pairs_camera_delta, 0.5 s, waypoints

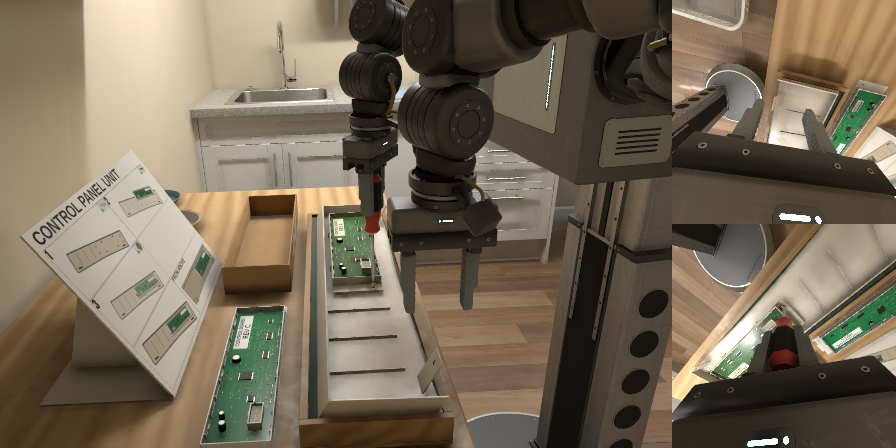R 61 -32 879, 4 92 38, -49 35 -80, 28. L 117 86 606, 4 92 38, -100 5 -2, 55. Base. Camera 516, -3 -92 -38

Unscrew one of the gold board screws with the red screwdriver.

R: position x=+1 y=+2 z=+2 rotation rx=-2.4 ry=-52.0 rz=-21.7 grip=-28 | L: position x=+0 y=+0 z=+0 | base forward=+0 left=+0 turn_left=+0.0
